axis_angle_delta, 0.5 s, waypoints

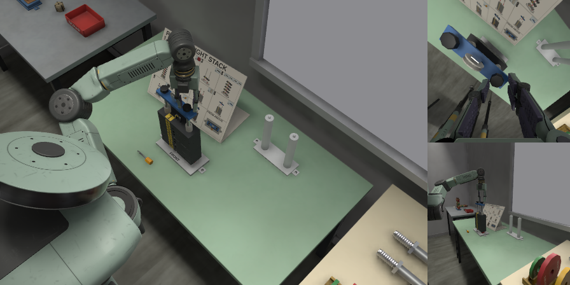R 629 166 356, 0 0 -100, 66 -75 0, 37. Base. Camera 83 -547 1418, 39 42 -82, 72 -69 -1

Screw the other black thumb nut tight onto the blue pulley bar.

position: 0.0 0.5 -0.8; rotation: 0.00 0.00 1.00 66.1
base: 0.0 0.0 0.0
